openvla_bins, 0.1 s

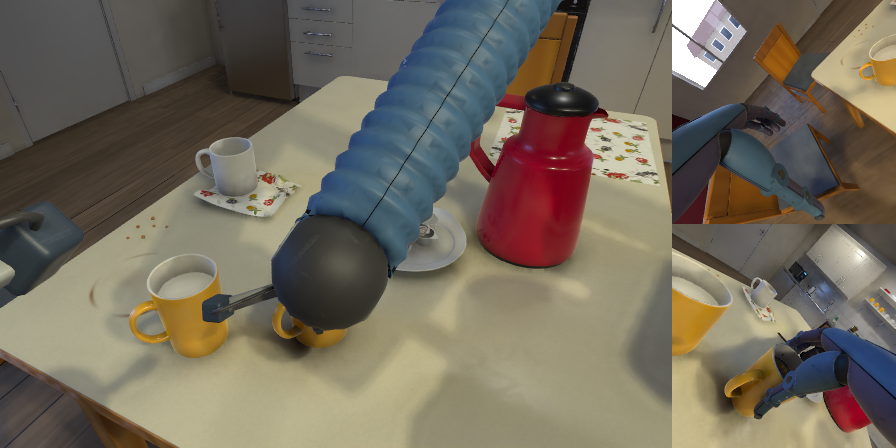R -25 82 570, 1 59 80, -7 -80 59, 84, tips 15 -3 144, 24 95 142, 6 96 143, -11 92 138. L -215 154 217, 3 81 58, 90 24 -37, 116, tips 15 27 139, 23 -111 142, 6 -111 142, -10 -112 137. Camera 480, -2 -81 -59

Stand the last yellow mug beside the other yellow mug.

127 123 121 128 128 128 151 128 128 128 128 128 128 128 128 128 128 128 128 128 128 128 128 128 128 255 128 128 128 128 128 128 128 128 128 128 128 128
